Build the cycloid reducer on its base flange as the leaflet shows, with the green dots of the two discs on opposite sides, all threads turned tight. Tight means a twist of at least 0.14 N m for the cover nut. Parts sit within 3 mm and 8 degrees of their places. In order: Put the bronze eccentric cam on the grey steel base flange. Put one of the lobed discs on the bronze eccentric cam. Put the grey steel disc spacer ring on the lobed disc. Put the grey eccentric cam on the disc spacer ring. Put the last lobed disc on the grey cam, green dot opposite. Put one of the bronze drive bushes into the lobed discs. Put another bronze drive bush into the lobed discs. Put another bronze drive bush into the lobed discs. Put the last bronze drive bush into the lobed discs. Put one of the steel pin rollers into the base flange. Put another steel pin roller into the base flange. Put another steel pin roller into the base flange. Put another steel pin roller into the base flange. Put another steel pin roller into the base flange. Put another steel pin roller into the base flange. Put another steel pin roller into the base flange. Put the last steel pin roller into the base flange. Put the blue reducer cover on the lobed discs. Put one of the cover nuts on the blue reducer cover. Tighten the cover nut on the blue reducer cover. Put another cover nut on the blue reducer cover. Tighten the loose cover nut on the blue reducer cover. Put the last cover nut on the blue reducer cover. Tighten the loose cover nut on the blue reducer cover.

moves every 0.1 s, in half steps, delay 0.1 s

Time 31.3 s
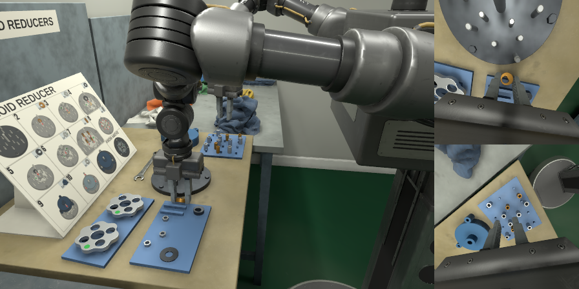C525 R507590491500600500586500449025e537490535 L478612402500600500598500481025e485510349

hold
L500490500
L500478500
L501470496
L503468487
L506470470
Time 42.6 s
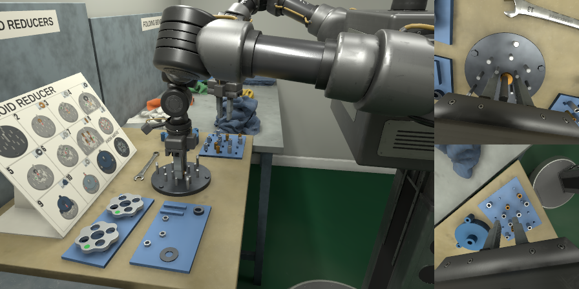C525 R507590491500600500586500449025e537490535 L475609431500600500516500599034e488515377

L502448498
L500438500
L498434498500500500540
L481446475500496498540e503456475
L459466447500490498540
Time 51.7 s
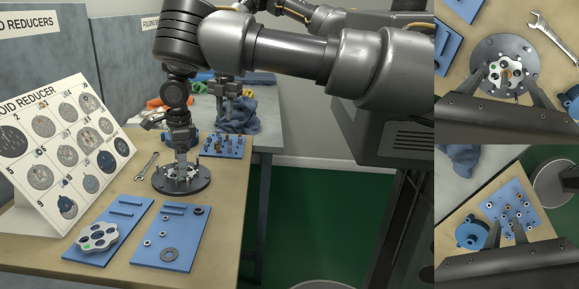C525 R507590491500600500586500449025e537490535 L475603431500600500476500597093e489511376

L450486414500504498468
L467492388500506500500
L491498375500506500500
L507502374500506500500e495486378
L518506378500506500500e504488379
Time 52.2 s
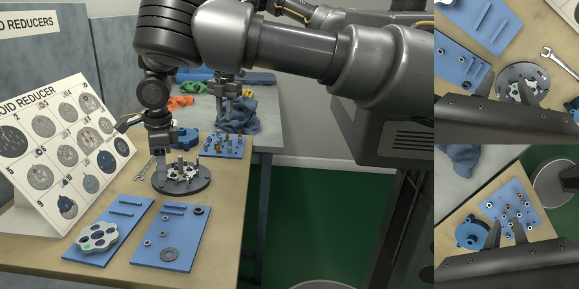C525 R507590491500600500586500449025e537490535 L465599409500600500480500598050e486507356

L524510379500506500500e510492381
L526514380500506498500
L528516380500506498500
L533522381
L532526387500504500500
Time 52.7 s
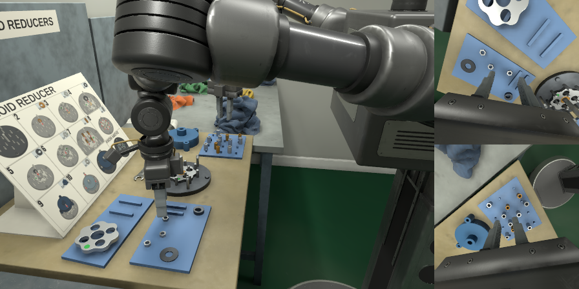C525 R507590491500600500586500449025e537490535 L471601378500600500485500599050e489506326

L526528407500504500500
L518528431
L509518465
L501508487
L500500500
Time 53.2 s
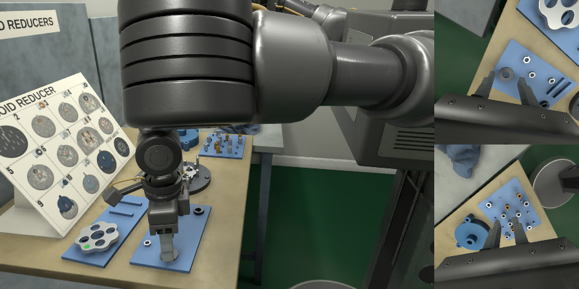C525 R507590490500600500586500449025e537490535 L477608357500600501488499599050e495510306

hold
hold
L500502500
L500506500
L500510502
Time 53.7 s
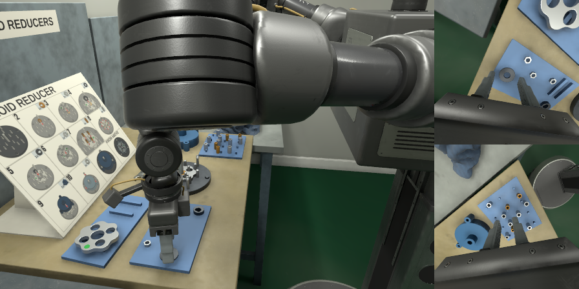C525 R507590491500600500586500449025e537490535 L477608357500600500488500599050e495510306

L500512502
L500512502
L500510500
L500508500
L500510500
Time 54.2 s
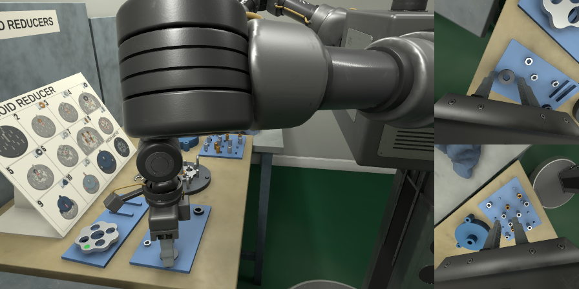C525 R507590491500600500586500449025e537490535 L477611358500600500488500599050e495512307

L500510500e497500507
L500508500
L500500500e501504496
hold
hold
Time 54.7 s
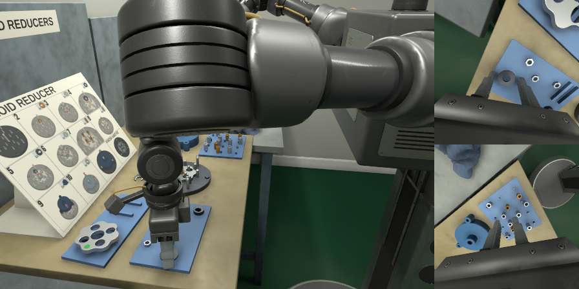C525 R507590491500600500586500449025e537490535 L477612358500600500488500599050e494513307

hold
hold
hold
L500500500498502500474
hold
hold
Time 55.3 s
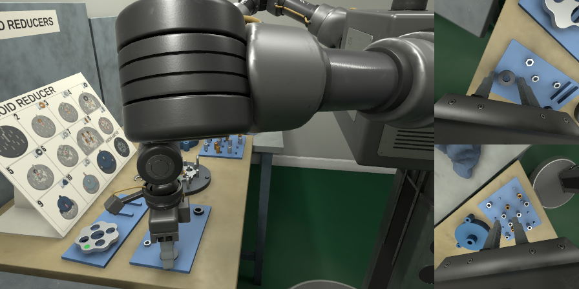C525 R507590491500600500586500449025e537490535 L477612358500600500488500599050e494513307

L500500500
hold
hold
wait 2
L500490500
L500478502
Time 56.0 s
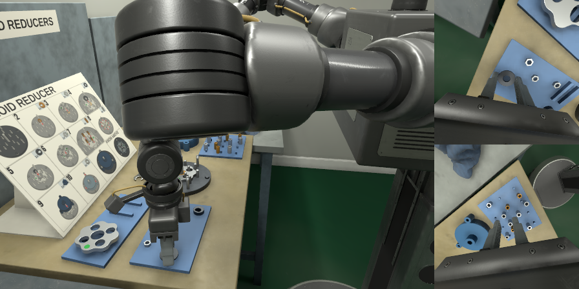C525 R507590491500600500586500449025e537490535 L477612358500600500489500599036e494513308

L500462518500502500500
L498450541500506500500
L497446574500508500500
L496448601500510500500
L498458617500512498500e472468604
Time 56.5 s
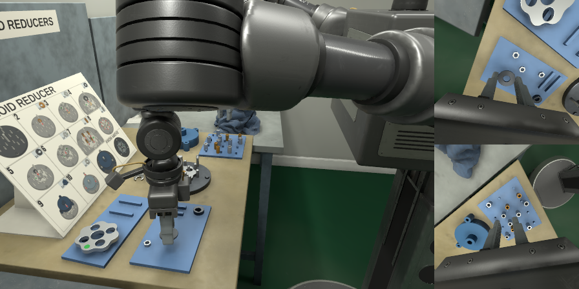C525 R507590490500600500586500449025e537490535 L476602365499600500492500600036e493507313

L498464621500514498500e476472613
L499472623500514500500e482478610
L498478621502514502500e488486611
L496484621502514502500
L497488623500514500500
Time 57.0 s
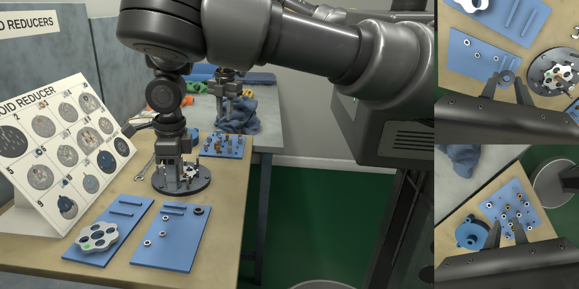C525 R507590491500600500586500449025e537490535 L476594396500600499503501600036e487501341

L496494621500512500500
L498498621500510500500
L498504598502508500500
L499508574502506502500
L498506539
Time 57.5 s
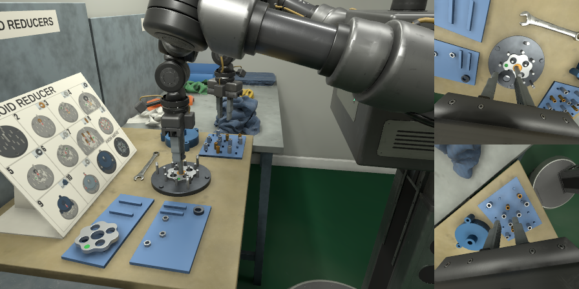C525 R507590491500600500586500449025e537490535 L475592425501600499513501599036e489502370

hold
L500500500500500500500
hold
hold
L500502500
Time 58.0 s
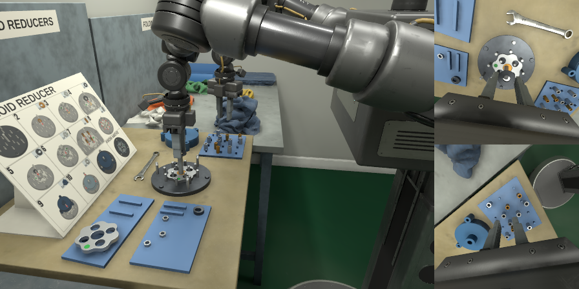C525 R507590491500600500586500449025e537490535 L475593431500600500515500599036e490503375

L502506498
L502508498
L502506498
L500504500
L500504500
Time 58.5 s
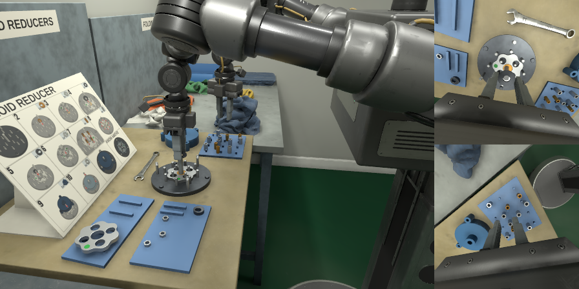C525 R507590491500600500586500449025e537490535 L475595430500600500515500599036e490504375

L500504500
L500504500
L500506500
L500508500
L500510500
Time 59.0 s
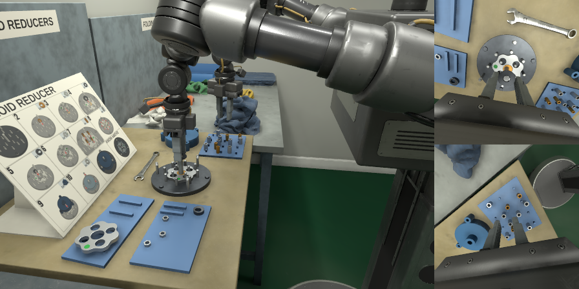C525 R507590491500600500586500449025e537490535 L475596430500600500515500599036e490505375

L502512500
L502512500
L500512500
L500512500
L500512500
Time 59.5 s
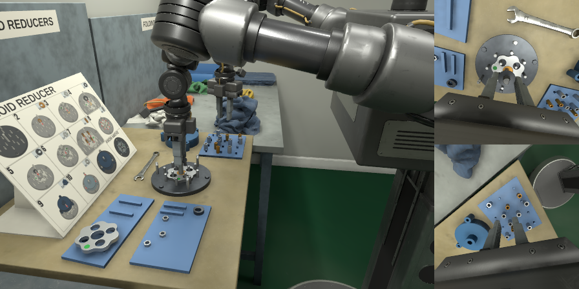C525 R507590491500600500586500449025e537490535 L475599430500600500515500599036e489507375

L500512500
L500512500
L500512500
L502512500
L502512500
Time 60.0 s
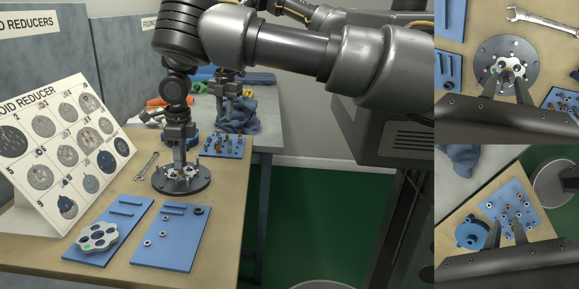C525 R507590491500600500586500449025e537490535 L475602430500600500515500599036e489509376

L502512500
L500512500
L500512500
L500512500
L500512500
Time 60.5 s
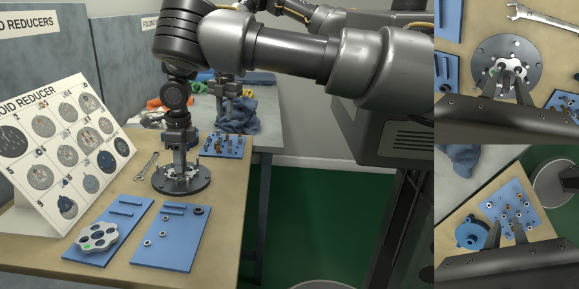C525 R507590491500600500586500449025e537490535 L475605430500600500515500599036e489511376

L500512500
L500512500
L502512500
hold
hold
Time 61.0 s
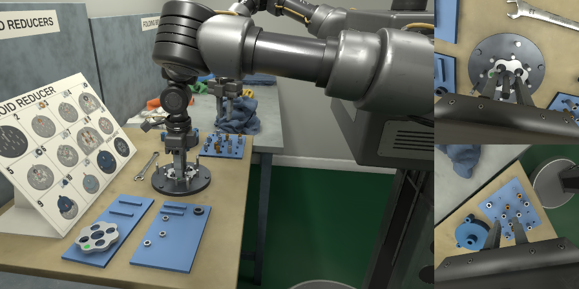C525 R507590491500600500586500449025e537490535 L475608430500600500515500599036e488514376

L500500500
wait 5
L500500500500500500510
L500498500500500500509
L500490500
L500478500
L502464500
L502454500
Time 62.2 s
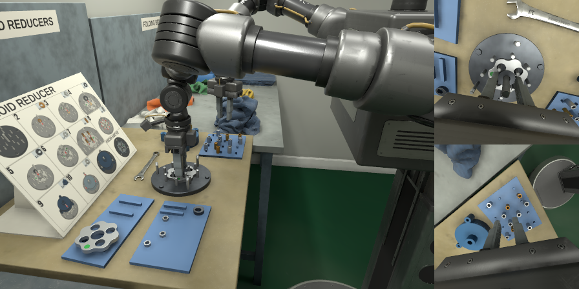C525 R507590491500600500586500449025e537490535 L475606430500600500515500599042e489512376

L500446500
L501442494500498500489
L510446471500480500500e499462464
L521460443500460500500e495458438
L530482416502438498500e491474414
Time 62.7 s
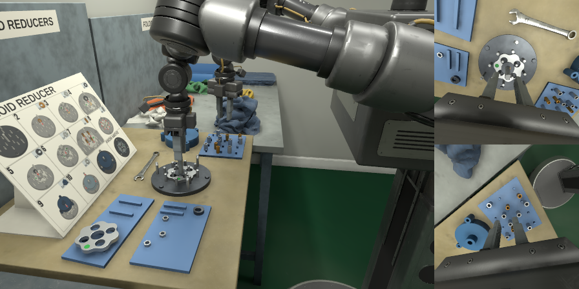C525 R507590491500600500586500449025e537490535 L476593428500600500510500600034e489503372

L535504403502424498500e488494400
L537522401500416500500e491502406
L538532404500414500500e494508413
L536544409500416498500
L534552415500422498500
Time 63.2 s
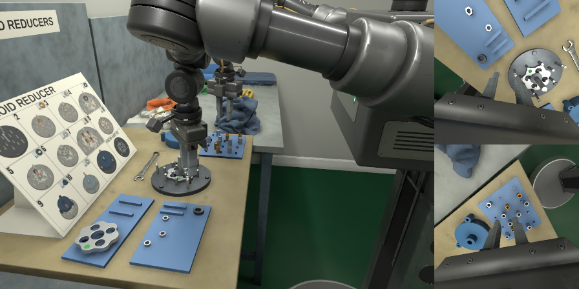C525 R507590491500600500586500449025e537490535 L484595406499600501448499585034e487501349

L525552432498440498500
L515546454500460498500
L508528478500480500500
hold
L502500502
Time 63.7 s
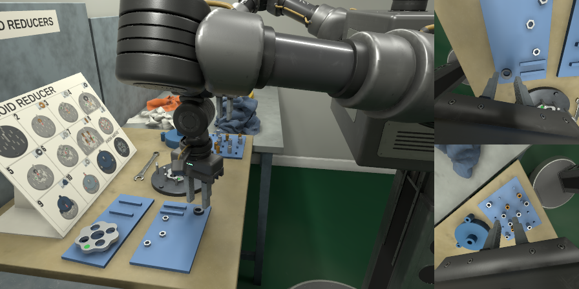C525 R507590491500600500586500449025e537490535 L490606391500600501415500553034e486510336

hold
hold
L498508500500504500500
L498516500500508500500
L500520500
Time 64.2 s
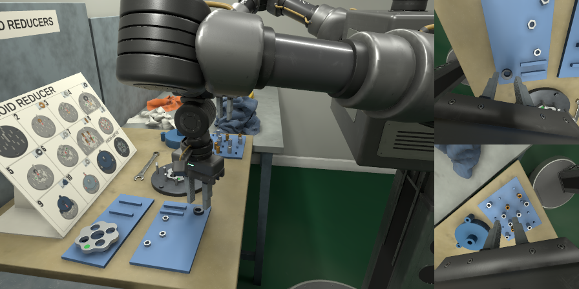C525 R507590491500600500586500449025e537490535 L490606391500600500416500554034e486511336

L500520500
L500516500
L500512500
L500506500
hold
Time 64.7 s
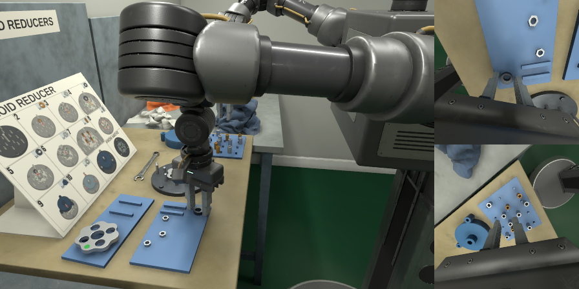C525 R507590491500600500586500449025e537490535 L490611391500600500417500556034e485514337

hold
L500500500500500500480
hold
hold
hold
hold
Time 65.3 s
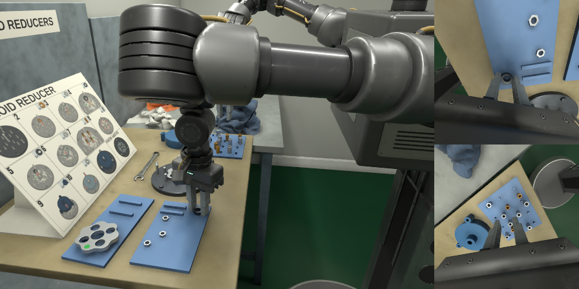C525 R507590491500600500586500449025e537490535 L490611391500600500417500556025e485514337

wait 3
L502488500
L500476502500504500500
L497464507500522500500
L495460515500546498500e505458513
L491456526500570500500
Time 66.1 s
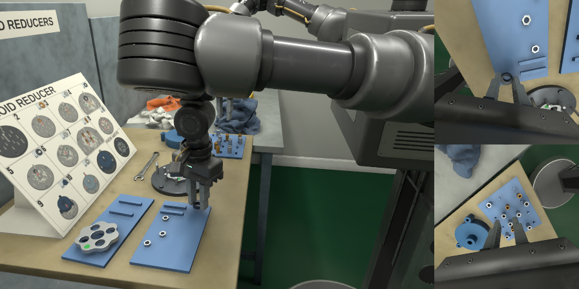C525 R507590491500600500586500449025e537490535 L489606392500600500423500564025e486511337

L487458535498584500500
L484462542500592500500
L482470542500594500500
L482476542500594500500
L484480542500592500500e505474546
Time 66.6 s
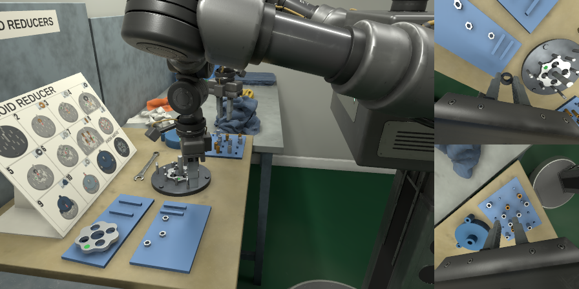C525 R507590491500600500586500449025e538490535 L486597401500600500489500599025e487502345

L485482544500594500500e507472545
L485484544502596502500e509474545
L484488542502596500500e509480545
L483488544500596500500e512478547
L481490547500594500500
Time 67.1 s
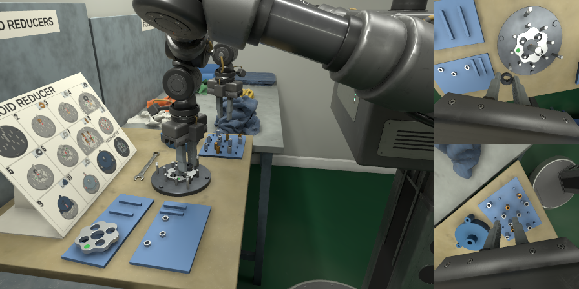C525 R507590491500600500586500449025e537490535 L481593412500600500566500575025e489496357

L481492549500594502500
L480494553502594502500
L481498555500592500500
L480504551500578500500
L484508542500558500500
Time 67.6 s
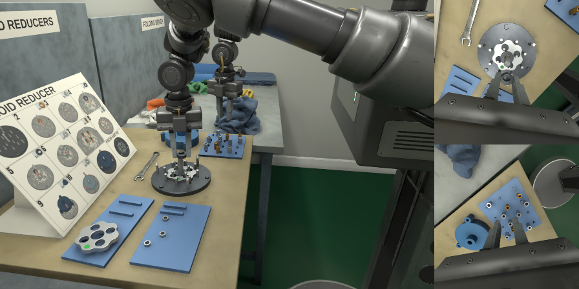C525 R507590491500600500586500449025e537490535 L477592425500600500600500504025e492492371

L490506522500534500500
L497502507
hold
hold
hold
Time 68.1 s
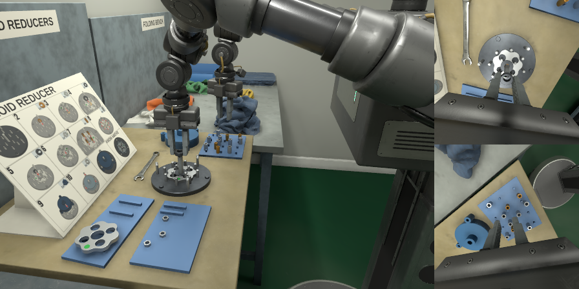C525 R507590491500600500586500449025e537490535 L475593429500600500599500484025e494493378

L500502502
L502506500
L502508500
L502508500
L500506500
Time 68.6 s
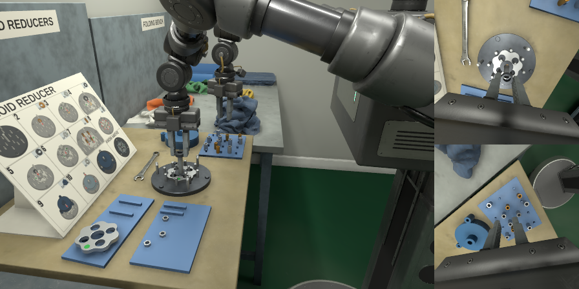C525 R507590491500600500586500449025e537490535 L475594430500600500599500484025e494494378

hold
L500502500
L500504500
L500506500
L500510500
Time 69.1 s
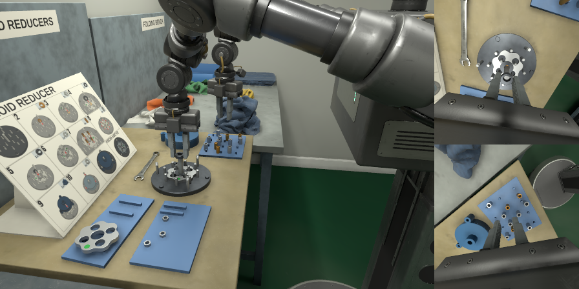C525 R507590491500600500586500449025e537490535 L475595430500600500599500484025e493494378

L500512500
L502512500
L502510500
L502512500
L500512500
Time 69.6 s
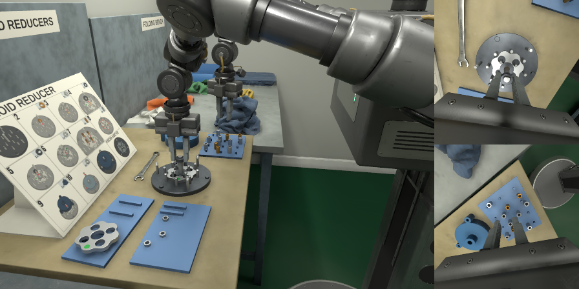C525 R507590491500600500586500449025e537490535 L475598430500600500599500484025e493496378

L500512500
L500512500
L502512500
L502512500
L500510500
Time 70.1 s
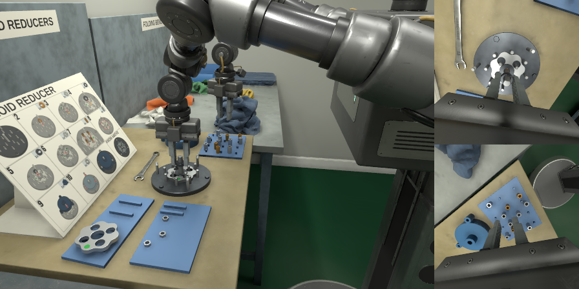C525 R507590491500600500586500449025e537490535 L475601430500600500599500484025e492499379

L500512500
L502512500
L502512500
L500512500
L500512500
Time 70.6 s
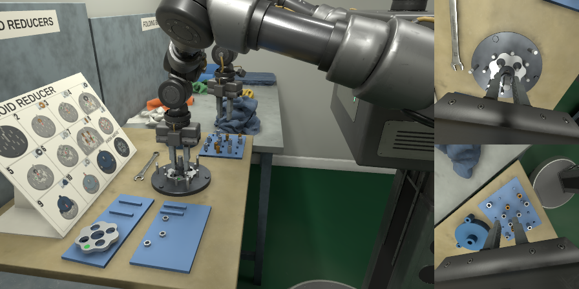C525 R507590491500600500586500449025e537490535 L475604430500600500599500484025e492501379

L500510500
L502510500
L502510500
L502508500
hold
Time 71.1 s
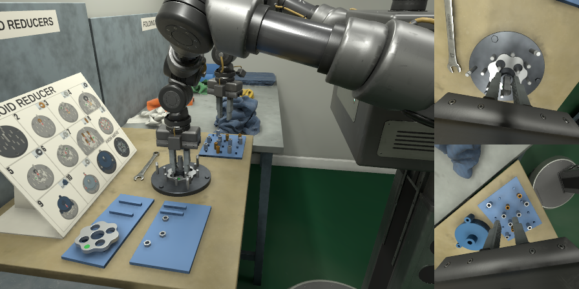C525 R507590491500600500586500449025e537490535 L475607430500600500599500484025e491503380

hold
hold
L500500500500500500510
L500500500500500500509
hold
hold
